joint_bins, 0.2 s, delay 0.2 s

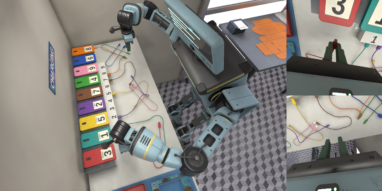R joints 134 66 -80 114 108 -109 53, 418 -333 1096, 1 1 -100, -1 -100 -1, 23. L joints 122 36 -92 81 93 -93 43, 587 233 971, 1 2 -100, -4 -100 -2, 11. Torso joints 406. Base. Camera 566 494 1857, -15 -51 -85, -96 29 0

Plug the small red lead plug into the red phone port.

128 128 128 128 128 128 128 54 128 127 128 126 128 128 127 0 128 128 128 128
